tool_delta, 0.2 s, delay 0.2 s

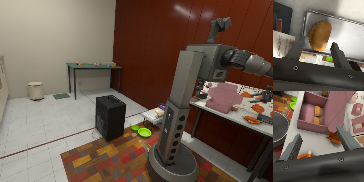R 1130 294 1056, -44 55 71, 52 -48 70, 80. L 868 455 1499, 0 100 0, -76 0 -65, 59. Base. Camera 514, 4 31 95, 99 -12 0

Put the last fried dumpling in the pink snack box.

R500500500500500500500 L501501517 B500500500
